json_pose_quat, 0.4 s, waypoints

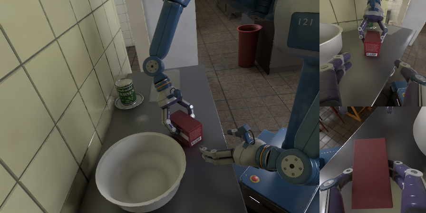R 581 -229 830, 7 56 -82, 99 -13 0, 60, tips 0 -42 145, 12 35 146, -12 35 147. L 594 -73 857, -11 -93 -36, -99 12 0, 100, tips 0 59 145, 12 -58 147, -12 -58 147. Camera 984 195 1335, -49 -66 -57, -73 67 -15
{"right": {"position": [0.581, -0.229, 0.830], "rotation": [0.196, -0.718, -0.630, -0.221], "gripper": 0.060, "thumb": [0.000, -0.042, 0.145], "index": [0.012, 0.035, 0.146], "middle": [-0.012, 0.035, 0.147]}, "left": {"position": [0.594, -0.073, 0.857], "rotation": [0.423, 0.548, -0.616, 0.377], "gripper": 0.100, "thumb": [0.000, 0.059, 0.145], "index": [0.012, -0.058, 0.147], "middle": [-0.012, -0.058, 0.147]}}

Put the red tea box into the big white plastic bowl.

{"right": {"position": [0.581, -0.229, 0.880], "rotation": [0.182, -0.752, -0.590, -0.231], "gripper": 0.045, "thumb": [0.000, -0.032, 0.144], "index": [0.012, 0.028, 0.145], "middle": [-0.012, 0.028, 0.146]}, "left": {"rotation": [0.423, 0.548, -0.618, 0.374], "thumb": [0.000, 0.060, 0.145], "index": [0.012, -0.059, 0.146], "middle": [-0.012, -0.059, 0.147]}}
